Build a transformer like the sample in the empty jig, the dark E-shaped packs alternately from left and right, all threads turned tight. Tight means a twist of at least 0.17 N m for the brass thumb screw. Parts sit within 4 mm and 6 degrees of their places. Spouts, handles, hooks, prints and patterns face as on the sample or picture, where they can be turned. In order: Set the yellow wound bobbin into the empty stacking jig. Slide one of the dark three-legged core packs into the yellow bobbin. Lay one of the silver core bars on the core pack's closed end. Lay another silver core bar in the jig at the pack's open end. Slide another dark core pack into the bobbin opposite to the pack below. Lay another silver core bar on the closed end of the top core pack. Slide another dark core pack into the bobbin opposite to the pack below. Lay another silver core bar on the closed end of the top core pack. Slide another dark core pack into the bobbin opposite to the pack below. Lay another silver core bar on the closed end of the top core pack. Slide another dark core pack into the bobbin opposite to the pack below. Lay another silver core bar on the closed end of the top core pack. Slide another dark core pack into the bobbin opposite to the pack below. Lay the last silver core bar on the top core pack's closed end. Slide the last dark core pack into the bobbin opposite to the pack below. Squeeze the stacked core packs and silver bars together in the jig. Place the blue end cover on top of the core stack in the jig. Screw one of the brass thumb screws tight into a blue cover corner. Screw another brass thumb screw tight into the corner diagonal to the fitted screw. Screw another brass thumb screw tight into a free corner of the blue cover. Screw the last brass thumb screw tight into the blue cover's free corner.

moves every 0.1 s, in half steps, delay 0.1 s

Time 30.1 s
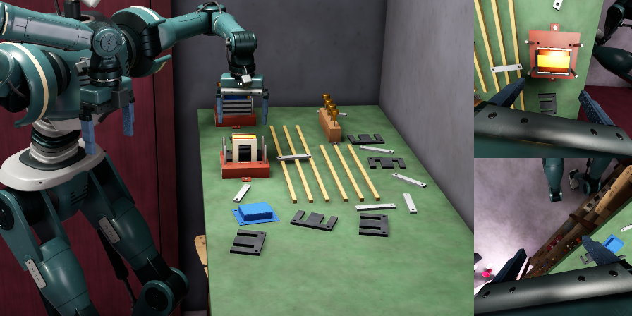C523 R433643610499600500552501586110e369568576 L503671722501600501403501523107e483618795

L502486409500590500500e581470424
L501498403500596500500e578466413
L501502401500596502500e571474408
L504510399500596502500
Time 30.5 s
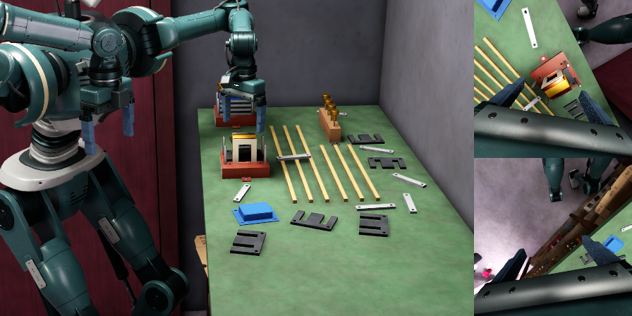C523 R433643610499600500552501586110e369569576 L503669703501600501439500579107e500612777

L504526399500596500500
L501550403498594500500
L500570409498588500500
L502584423498574500500
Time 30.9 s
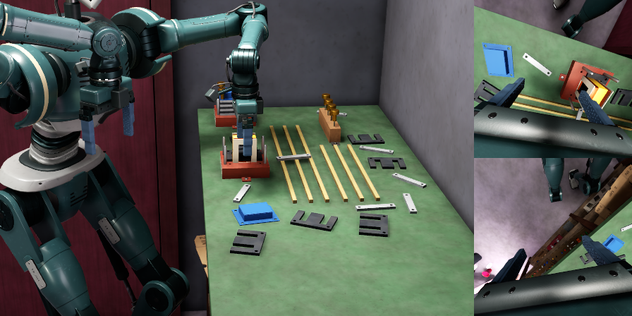C523 R433643610499600500552500586110e368569576 L504677684501600501495499600107e509612761

L503588442498556500500
L501580466498536500500e511528455
L500562486e504522476
L500538498
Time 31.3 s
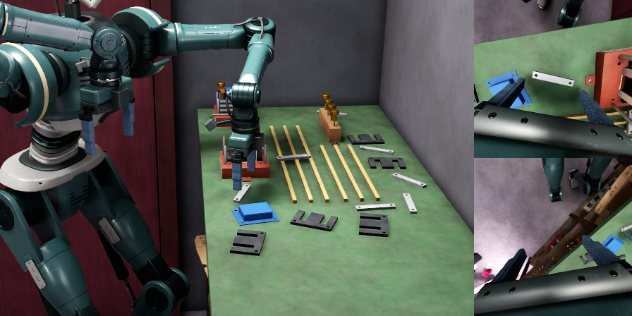C523 R433643610499600500552501586110e369569576 L504693673501600500531500595107e513619746

L502518502
hold
hold
hold
L500510500
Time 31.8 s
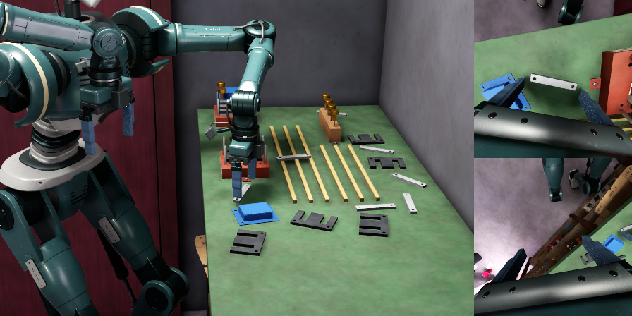C523 R433643610499600500552500586110e369569576 L504697674501600500531500595107e513621745

L500520500
L500524502
L500520502
L500512500
